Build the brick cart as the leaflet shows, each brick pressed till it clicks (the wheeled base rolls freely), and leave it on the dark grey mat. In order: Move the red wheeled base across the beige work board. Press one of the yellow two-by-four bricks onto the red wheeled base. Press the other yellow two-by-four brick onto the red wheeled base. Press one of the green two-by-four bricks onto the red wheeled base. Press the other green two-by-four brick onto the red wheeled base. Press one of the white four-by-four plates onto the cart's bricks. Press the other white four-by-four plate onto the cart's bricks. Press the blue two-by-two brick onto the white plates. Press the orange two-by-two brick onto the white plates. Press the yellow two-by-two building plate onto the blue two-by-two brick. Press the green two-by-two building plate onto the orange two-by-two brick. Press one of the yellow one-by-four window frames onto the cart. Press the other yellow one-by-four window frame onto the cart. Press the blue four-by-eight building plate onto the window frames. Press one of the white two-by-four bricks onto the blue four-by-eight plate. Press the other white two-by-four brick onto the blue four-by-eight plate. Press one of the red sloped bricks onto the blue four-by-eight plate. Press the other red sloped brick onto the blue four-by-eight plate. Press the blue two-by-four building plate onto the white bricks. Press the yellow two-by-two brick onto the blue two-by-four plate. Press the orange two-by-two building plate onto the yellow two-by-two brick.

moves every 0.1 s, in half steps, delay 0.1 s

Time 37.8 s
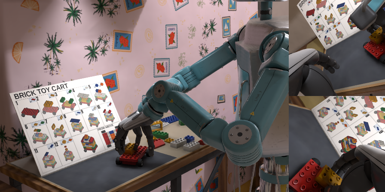C514 R483634603499600501405498530028t515525624i524568625m506568625e538586662 L491620557500600500596500471080t516501624i524405626m507406625e559594497

R502496501t500498500i500502500m500502500 L531470489500514500500
R505474509501500498500t500493500i500508500m500508500 L518482494
R514450521t500488500i500512500m500512500
R530440549t500485500i500516500m500516500
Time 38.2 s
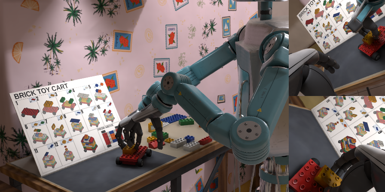C514 R483632604499600502405499530034t515522624i524571625m506571625e538586663 L497614555499600500592501462080t516501624i524405626m507406625e562591491

R547440576t500484500i500517500m500517500
R555442595i500511500m500511500e515490601
R556448603501496498500e523484607
R543454607503488500500e532478614
